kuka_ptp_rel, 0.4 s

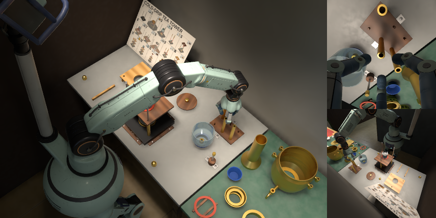R joints 23 51 67 3 55 56, 575 -246 889, 0 0 -100, 16 -99 0, 42, tips 0 -29 147, 25 14 146, -25 15 146. Torso joints 290. Base. Camera -271 -651 2256, 40 39 -83, 70 -71 1

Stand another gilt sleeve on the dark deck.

PTP_REL {A1 -0.68, A2 8.23, A3 -2.15, A4 0.20, A5 -6.13, A6 0.26}
GRIP(12.6)
SET_thumb({thumb_x 0.0, thumb_y 8.7, thumb_z 0.1})
SET_index({index_x -10.8, index_y -6.4, index_z 0.3})
SET_middle({middle_x 6.8, middle_y -3.2, middle_z 0.3})
